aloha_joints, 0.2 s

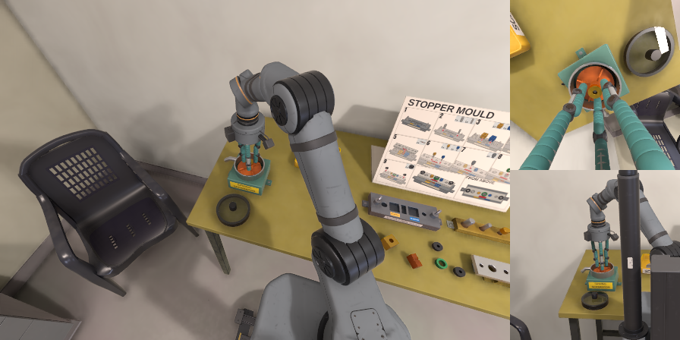R joints -24 -21 39 84 -19 67 -76, 502 362 945, 0 0 -100, -97 -23 0, 33. Torso joints 759. Base. Camera 11 191 1585, 58 18 -80, 29 -96 0
[-0.426, -0.358, 0.678, 1.471, -0.323, 1.168, -1.333, 0.26, 0.759, 0.000, 0.000, 0.000]

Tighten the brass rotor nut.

[-0.380, -0.420, 0.686, 1.455, -0.326, 1.173, -1.802, 0.26, 0.759, 0.000, 0.000, 0.000]
